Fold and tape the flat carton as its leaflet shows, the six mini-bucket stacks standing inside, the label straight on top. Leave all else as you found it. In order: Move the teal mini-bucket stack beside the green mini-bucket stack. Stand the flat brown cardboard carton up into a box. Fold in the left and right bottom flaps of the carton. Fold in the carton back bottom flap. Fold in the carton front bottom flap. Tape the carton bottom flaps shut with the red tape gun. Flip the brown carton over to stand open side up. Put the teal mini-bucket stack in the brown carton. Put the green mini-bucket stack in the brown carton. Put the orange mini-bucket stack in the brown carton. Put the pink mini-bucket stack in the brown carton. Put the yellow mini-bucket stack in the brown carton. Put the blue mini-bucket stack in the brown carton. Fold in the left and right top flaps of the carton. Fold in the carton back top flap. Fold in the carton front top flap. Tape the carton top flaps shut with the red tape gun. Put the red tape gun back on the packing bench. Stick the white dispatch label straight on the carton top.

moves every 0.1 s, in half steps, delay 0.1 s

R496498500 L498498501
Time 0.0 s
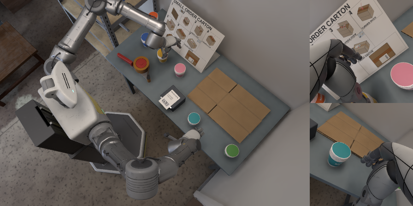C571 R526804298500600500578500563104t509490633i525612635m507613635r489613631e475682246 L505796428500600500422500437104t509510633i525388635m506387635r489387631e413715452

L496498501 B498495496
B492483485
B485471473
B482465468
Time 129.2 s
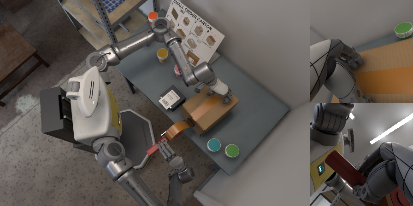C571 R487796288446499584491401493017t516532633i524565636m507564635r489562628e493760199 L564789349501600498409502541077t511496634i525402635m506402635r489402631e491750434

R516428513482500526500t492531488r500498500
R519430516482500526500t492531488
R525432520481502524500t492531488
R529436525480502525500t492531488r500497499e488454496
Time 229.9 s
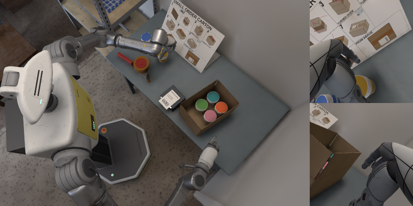C571 R551794285530585543549448569053t511504634i516598636m507547580r489543571e467743185 L498804433481597486433476429065t510504634i516393636m507453580r489456571e402757434

L467520547501492502500
L481510524
hold
hold
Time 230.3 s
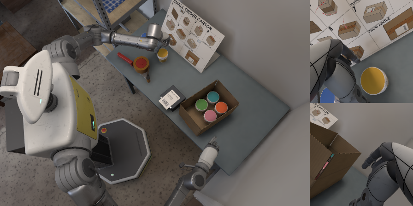C571 R551794286530585543549448569053t511504634i516598636m507547580r489543571e467743185 L491808444480597484438475426065t510504634i516393636m507453580r489456571e395756436

hold
hold
hold
L497516499
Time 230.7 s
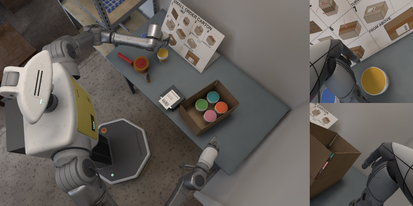C571 R551794286530585543549448569053t511504634i516598636m507547580r489543571e467743185 L491808444480597484438475426065t510504634i516393636m507453580r489456571e395756436

L497534499
L497548499
L497550499500500500500
L499548496
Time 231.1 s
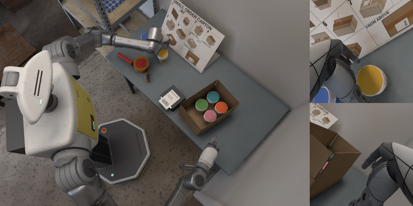C571 R551794285530585543549448569053t511504634i516598636m507547580r489543571e467743185 L491816444480597484438475426065t510504634i516393636m507453580r489456571e395758434

L499542498
L498532501
L497522499
L497510499
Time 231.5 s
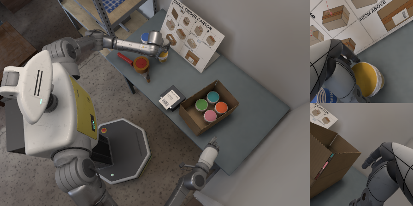C571 R551794285530585543549448569053t511504634i516598636m507547580r489543571e467743185 L491825443480597484438475426065t510504634i516393636m507453580r489456571e396761431

hold
Lm500500501
Lt500499500
Lt501495500i500504500
Lt501492500i500507500
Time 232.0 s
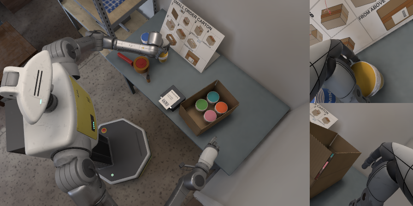C571 R551794285530585543549448569053t511504634i516598636m507547580r489543571e467743185 L491825443480597484438475426064t510504634i516393636m507453580r489456571e396762430

Lt502490500i500510499
Lt502489500i500509499
Lt502489500i500509499
Lt500501500i500505500
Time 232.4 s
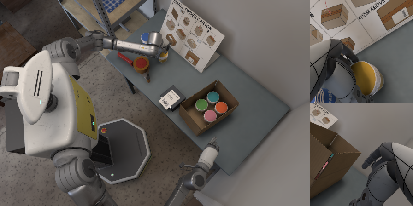C571 R551794285530585543549448569053t511504634i516598636m507547580r489543571e467743185 L491825443480597484438475426049t511494634i516405635m507453581r489456571e396762430

Lt500499500i500502500
L498502501t500495500i500506500m500500499r500500499
Lt501488500i501509500m500500497r500500497
L497498499t501486500i501512500m500500496
L497482499t501486500r500500497
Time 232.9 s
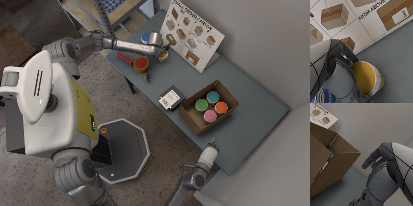C571 R551794285530585543549448569053t511504634i516598636m507547580r489543571e467743185 L491825443480597484438475426047t511493634i516408635m507453579r489456570e396762430

L497462499t501486500i500512500m500500497r500500497
L502438495t500487500m500500497r500500497e505480519
L506424487500502500500t500488500m500500497r500500497
L516426468500512500500t501488500m500500497r500499497
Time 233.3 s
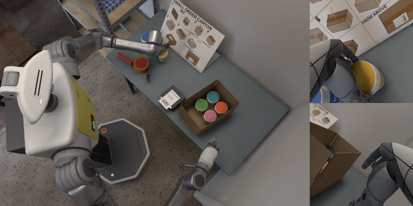C571 R551794286530585543549448569053t511504634i516598636m507547580r489543571e467743185 L491818443480597484438475426045t512491634i516408635m507453575r489456566e395760433

L527434447498522501500t501487499m500500497r500499497
L537440428499528503500t501487499m500500497r500499497
L539444418501530502500t501487499m500500497r500499497
L540446416500532500500t500488500m500500497
